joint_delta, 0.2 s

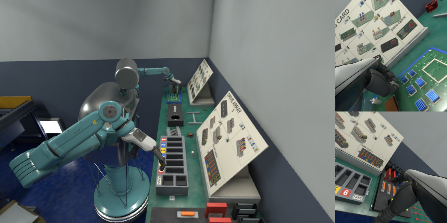R joints 85 119 -22 134 106 -88 47, 339 -419 241, 0 0 -100, 94 -35 0, 96, tips 15 -12 123, 21 106 124, 4 106 125. L joints 93 104 -78 88 106 -51 -19, 455 627 45, 2 0 -100, -100 -1 -2, 6, tips 15 -36 125, 24 -56 126, 6 -58 125. Torso joints 135. Base. Camera 440 -841 701, -5 86 -52, 100 4 -3

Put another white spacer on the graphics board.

Rt500500500i500500500 L505500530498492466509505t500503500i500498500m500498500 B500500500
